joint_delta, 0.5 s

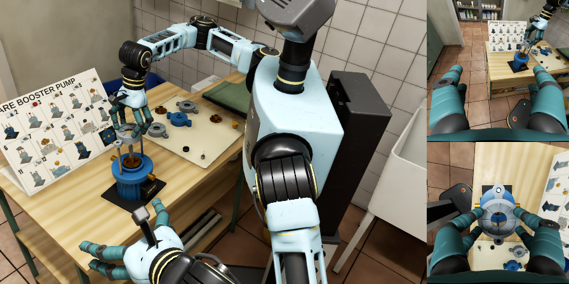R joints 93 50 -88 113 -88 83 -90, 455 -132 1048, 11 16 -98, 89 -45 3, 47, tips 19 -30 130, 19 33 131, -19 39 131, -19 -36 130. L joints -20 40 66 132 -65 92 -116, 339 335 1182, 59 -68 -43, -73 -68 8, 112, tips 19 66 131, 19 -66 131, -19 -66 131, -19 66 131. Torso joints 743. Base. Camera 220 686 1670, -1 -78 -62, -100 -4 8

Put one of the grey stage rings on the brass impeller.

R489502477502484473499485t500524493i500460484m502453483r502544484 L501502501500501500502500 T499 B500500500
